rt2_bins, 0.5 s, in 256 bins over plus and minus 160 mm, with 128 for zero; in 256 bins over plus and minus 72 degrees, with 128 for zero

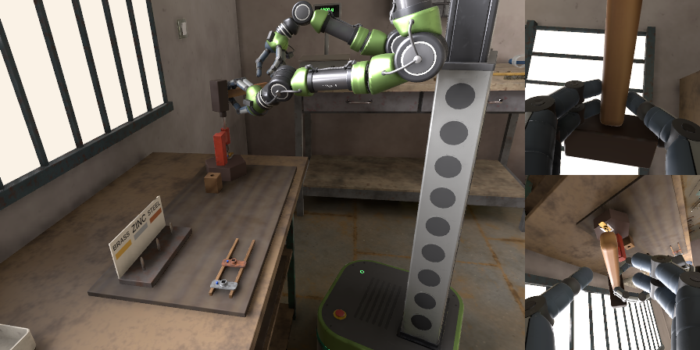R 494 10 1105, 7 63 -77, -97 21 8, 40, tips 0 -29 146, 12 28 147, -12 28 147. L 523 175 1066, 96 -26 9, 9 2 -100, 20, tips 0 20 145, 12 -17 145, -12 -17 145. Base. Camera -171 1097 1300, 50 -76 -42, -85 -52 -6

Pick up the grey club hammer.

0 131 143 101 127 128 128 174 128 128 128 128 128 128 128 128 128 128 129 126 127 128 129 245 128 128 128 128 128 128 128 128 128 128 128 128
